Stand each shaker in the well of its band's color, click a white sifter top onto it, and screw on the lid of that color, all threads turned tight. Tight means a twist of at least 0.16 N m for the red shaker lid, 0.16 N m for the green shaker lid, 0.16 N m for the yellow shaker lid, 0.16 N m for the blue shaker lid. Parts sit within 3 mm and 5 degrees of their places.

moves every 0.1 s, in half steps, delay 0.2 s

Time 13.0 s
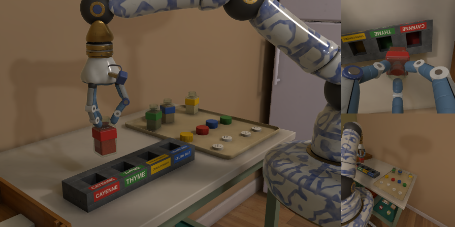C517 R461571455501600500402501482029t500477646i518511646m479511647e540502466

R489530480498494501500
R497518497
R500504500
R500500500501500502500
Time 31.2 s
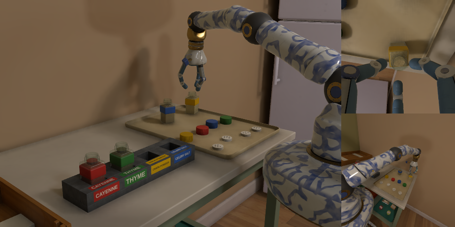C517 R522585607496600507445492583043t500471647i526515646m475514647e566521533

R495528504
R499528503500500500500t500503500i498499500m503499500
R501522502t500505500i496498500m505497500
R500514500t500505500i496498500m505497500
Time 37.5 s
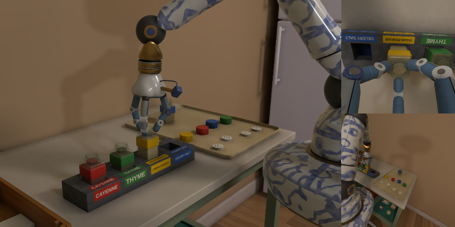C517 R486583477496600498408496462030t500478646i522513646m482511647e561483480

R500518500t501504499m512497495
R500524500t500502500i493498498m506499498
R500520500t500500501i500499500m500500501
R500512500t500499500i501500500m499501500
Rt500498499i501501499m499501499
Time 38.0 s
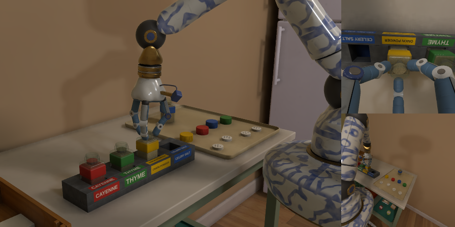C517 R486587477496600498408496462030t500478646i522513647m482511647e560484480

Rt500497499i501502499m498501499
Rt500496500i502502500m498502500
Rt500493501i505503500m493504500
Rt500497501i503502501m496502500
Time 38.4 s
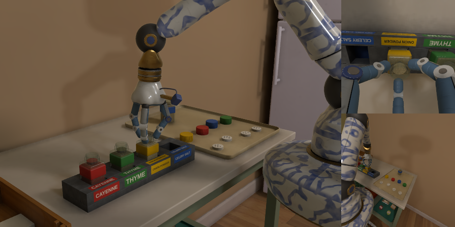C517 R486588477496600498408496462034t500476645i524514646m480512646e559485480

R501484502t500498501i504502501m497501500
R501464504500502500500
R503456522501504504500i500499500
R508462550501504510500i498499500
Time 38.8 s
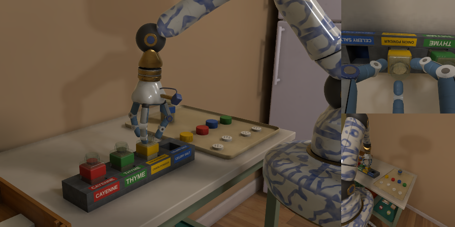C517 R486587477496600498408496462044t500471646i527516647m475515646e560484480

R511470578506508523500
R513478597511510534500t500499500i498499500
R515484604515512539500
R514490607516512537500
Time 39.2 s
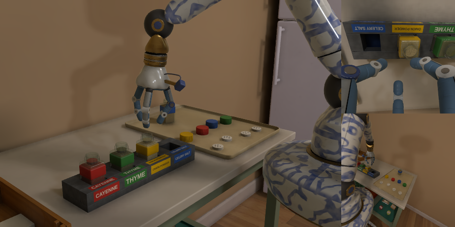C517 R487580485490600499407491465044t500471647i527516647m475515646e568479481

R514492607513512527500
R513494609511514513500
R511496610508516504500
R510496608504516501500
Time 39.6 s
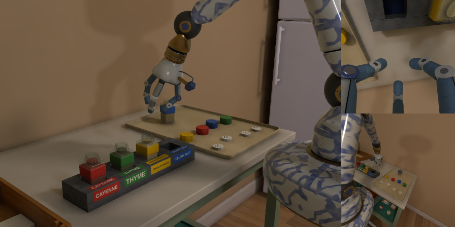C517 R489577508464593512409469471043t500470647i526515647m475515646e579475483

R511498610504514501500
R511500610504514501500
R511500610499514492500
R511500610491514480500
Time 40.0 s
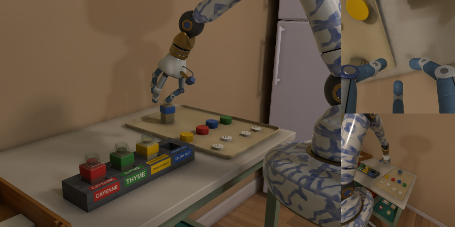C517 R492576532463591520408467480043t500470647i526515647m475515646e578477490

R506504609482514470500
R505506606476512464500
R506510597474510466500
R506518584479510475500
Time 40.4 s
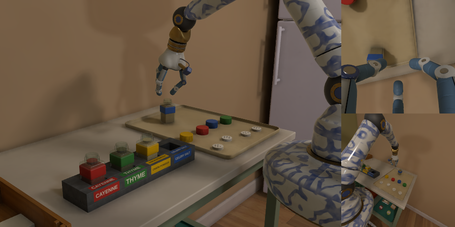C517 R494576556474595519403476490043t500470647i526515647m475515646e570486504

R504524570486508482500
R501532542492504490500
R499536517
R501520504
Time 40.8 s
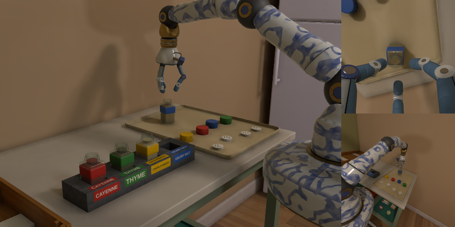C517 R496579576497600502400497500043t500470647i526515647m475515646e557512521

hold
R498498501
hold
hold
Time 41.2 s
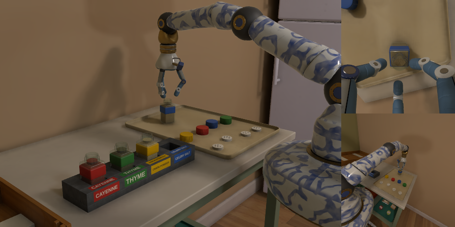C517 R497585580500600500400500501043t500470647i526515647m475515646e556517523

R499510496
R499520492499500498500
R498528494
R499528498t500503500i497498500m502499500
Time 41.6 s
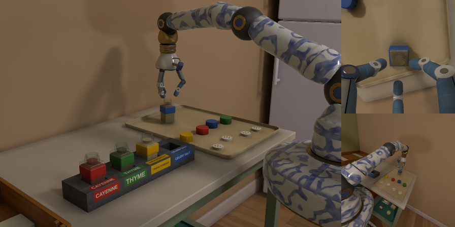C517 R496586579499600500400499501043t500470647i526515647m475515646e556517523

R500522500t500505500i495497500m504498500
R500514500t500505500i495497500
Rt500505500i495497500m504497500
Rt500505500i495498500m504497500
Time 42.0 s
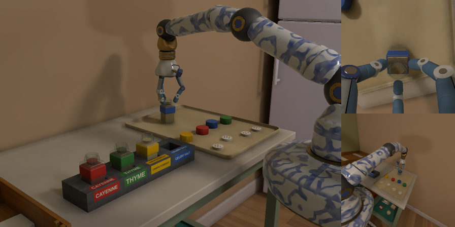C517 R496591579500600500400500501039t500473647i523513647m476514647e555518523

R501504502t500500499i496498500m504497500
Rt500503499i498499499m502499499
Rt500506498i494497497m506496497
Rt500510496i490495495m510494495
R500498500t500510496i489494495m511493495
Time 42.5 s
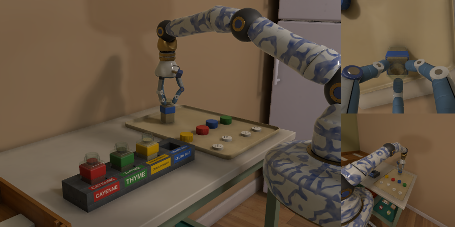C517 R496592579500600500400500501031t500476647i519511646m479512647e555518523

R500490500
R500476500
R502466499
R502474499
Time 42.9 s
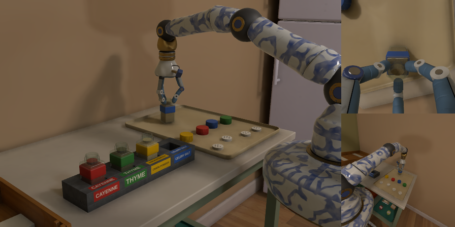C517 R496591579500600500400500501029t500477646i518511646m480512646e555518523

hold
hold
hold
R501480483
R501464464500498500500
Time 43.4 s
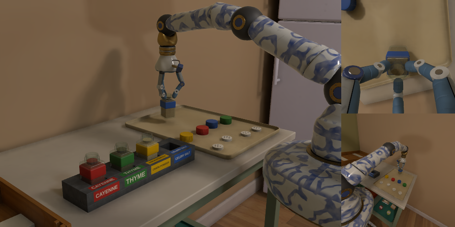C517 R496587579500600500400500501029t500477646i518511646m480512646e555517523

R504458434500494500500
R506460410500490500500
R506466397500488500500
R505472393500488500500
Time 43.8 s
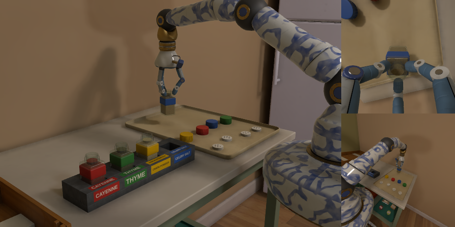C517 R496581571500600500400500499029t500477646i518511646m480512646e558507518

R505478393498486501500
R506480391497486499500
R506482391499486498500i491493496
R504484391500484500500
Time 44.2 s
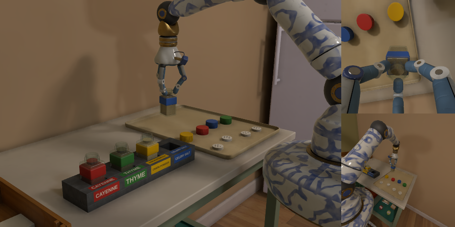C517 R497576551500600501400500491029t500477646i518511646m480512646e564490504

R504488389498484501500
R504492389497486499500
R504496391497488499500
R505500393497488499500
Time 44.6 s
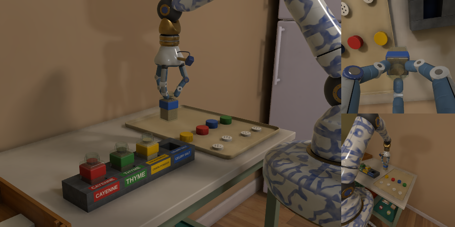C517 R499572524499600501402500478029t500477646i519511646m480512646e570481493

R505510399500488500500
R503522413500490500500
R502532447497494499500
R501534479
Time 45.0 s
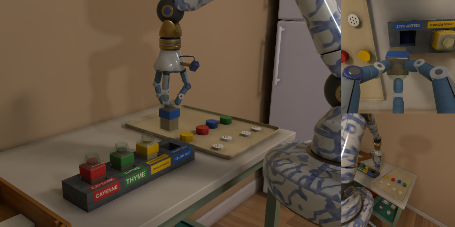C517 R500573500500600501405500469029t500477646i519511646m480512646e573477484

R501522496
hold
hold
hold
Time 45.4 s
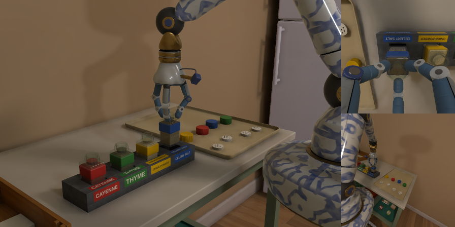C517 R500579493500600500406500467029t500477646i519510646m480512646e572478483

R501500502
R503504501501500502500
R503508501
R502510499
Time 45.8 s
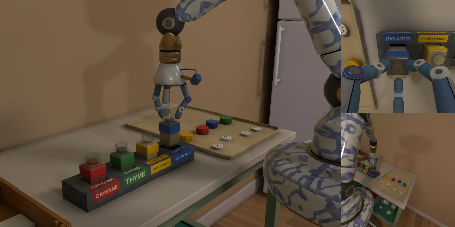C517 R500580493500600500406500467029t500477646i519510646m480512646e572478483

R500514500
R500516500t500509497i490494495m510492495
R500510500
hold
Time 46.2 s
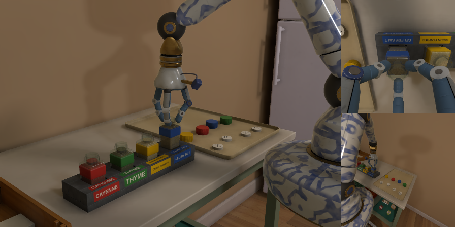C517 R500583493500600500406500467029t500477646i519510646m480512646e571478483

hold
R500512500
R500526500t500507497i493496497m508494496
R500524500t500502499i498498499m503498499
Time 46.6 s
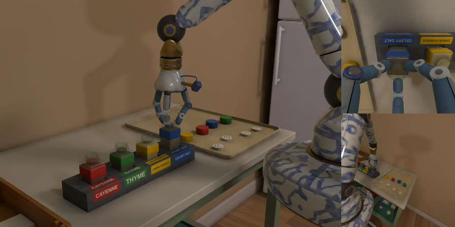C517 R500584493499600500406500467029t500477647i518510646m480511646e570478483

R501514502t500499500i501500500m499500500
R501506502t500499500i501501500m499501500
Rt500498500i501501500m498501500
Rt500497500i502501500m498501500
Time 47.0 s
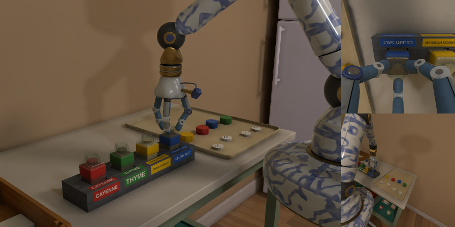C517 R500588493499600500406500467032t500476647i520511646m479512647e568480484

Rt500493500i505503500m495502500
Rt500492500i508505500m495503500
R500494500m497502500
R500478500t500493500i512508501m494504500
R502466499t500494500i508505501m493504500
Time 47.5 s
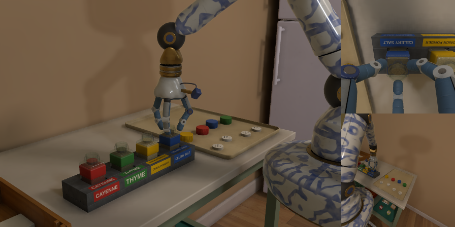C517 R500588493499600500406500467041t500470646i523513645m475514647e568480484

R502466499i504503501
R502474499i501500500
R500488500
hold
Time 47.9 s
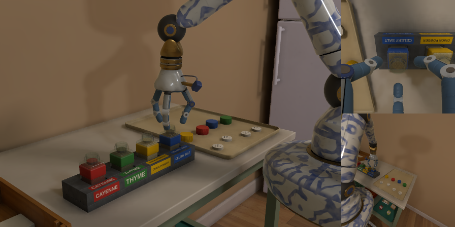C517 R501583493499600500406499467058t500463646i533519647m469518647e571478483

hold
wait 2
Rt500495502i504503502m496503502
Rt500481504i516510503m484509503
Rt500471503i529517502m471517502
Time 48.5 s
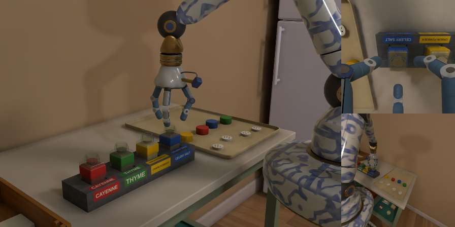C517 R500581493499600500406500467061t500462646i533519646m467519647e571478483

Rt500466499i532518498m468518498
Rm477513496
Rt500484496i512507497
hold
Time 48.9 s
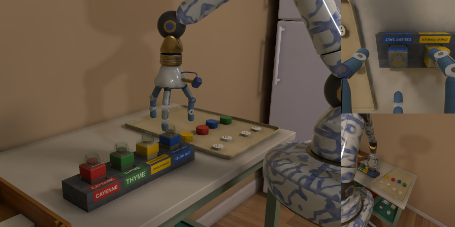C517 R500581493499600500406500467121t500432650i559534650m440535650e571478483

Rt500496499
Rt500501500
R503500503t500507500i497498500m503499500
R520502517501500504500t500512500i492495500m508496500
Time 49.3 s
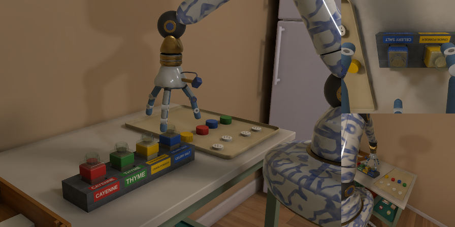C517 R500581493499600500406500467142t500417646i572541647m429541647e571478483

R540506533502500508500t500512500i490494500m510494500
R560508550506502519500t500509500i490495500m510494500
R572512559511504528500t500506500i490495500m510494500
R577512561514506531500t500505500i490494500m510494500
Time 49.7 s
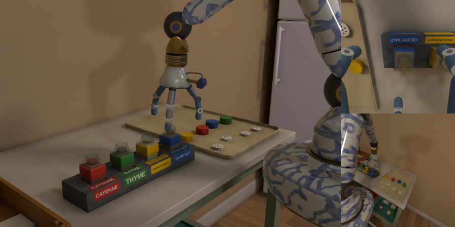C517 R505582497497600501406497467130t500428647i564537647m437537647e575476483

R577512561515508527500t500505500i491494500m510494500
R575512562514508517500t500506500i491494500m510494500
R575512562510508505500t500507500i490494500m510494500
R573514562505508496500t500508500i490494500m510494500
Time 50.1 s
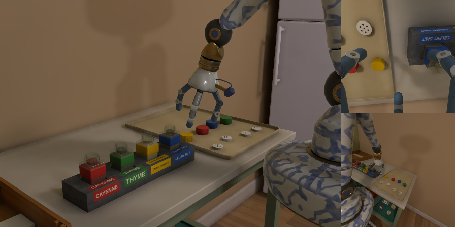C517 R520585510476596512407480470106t500436647i552530647m449530647e592470478

R572514565504510492500t500508499i490494497m510494495
R572514565503510491500t500508499i490494492m510494491
R573514562503508491500t500508500i490494489m510494487
R574516564504510492500t500510498i490494489m509495490
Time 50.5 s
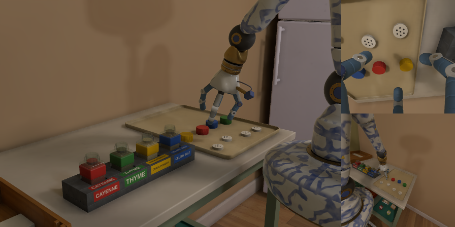C517 R536587524476595518405481475081t500446647i540523646m462522646e597469477

R574518564502510493500t500512493i496498494m504498495
R574518564496508489500t500512490i496498497m502499499
R571520563491508484500t500512489m501499500
R569526564484508482500t500507498i497498498m504498498
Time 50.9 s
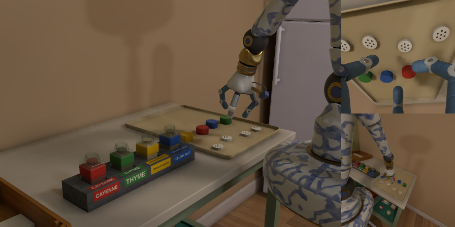C517 R553591537482596521403486481054t500458644i528516634m473516633e598470482

R569530564479508482500t500497502i499500500m501500500
R564540559478508484500t500499499
R552550548482506489500t500502495i501501500
R533552529489504493500t500502498i498499499m502499499
